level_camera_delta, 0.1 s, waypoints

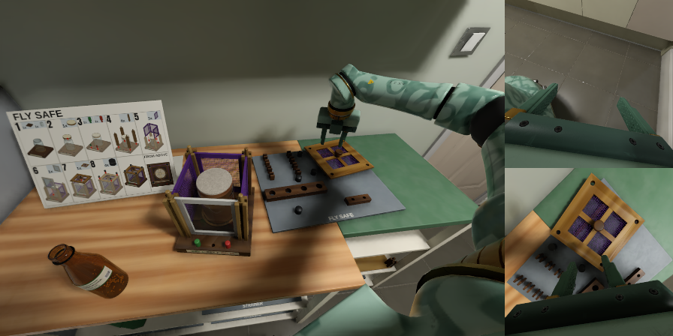R 270 392 530, 15 98 16, 93 -8 -37, 46. L -223 882 -388, 32 71 -63, -93 13 -34, 110. Base. Head -27 44. Camera 1350, 0 70 72, 100 0 0

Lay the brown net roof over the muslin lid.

R550530540509531503500 L500500501501500501500 B500500500 E502500
